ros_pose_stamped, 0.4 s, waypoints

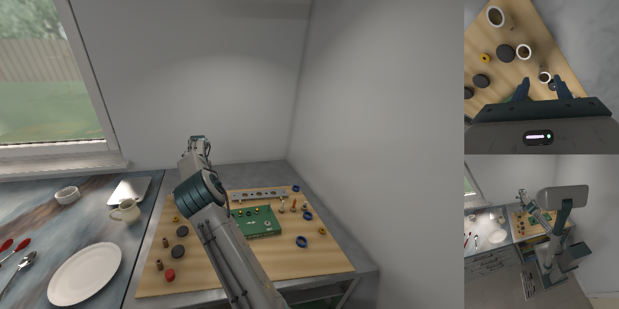R 684 184 1007, 0 1 -100, 84 -55 0, 50. Base. Camera 14 137 1539, 87 -13 -48, -14 -99 0
pose: {position: {x: 0.6841, y: 0.1839, z: 1.0066}, orientation: {x: -0.880, y: -0.475, z: -0.002, w: 0.002}}
gripper: {position: 0.0501}
base: {forward: 0.0000, left: 0.0000, turn_left: 0.000}

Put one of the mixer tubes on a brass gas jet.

pose: {position: {x: 0.6863, y: 0.1792, z: 0.9699}, orientation: {x: -0.880, y: -0.475, z: -0.005, w: -0.001}}
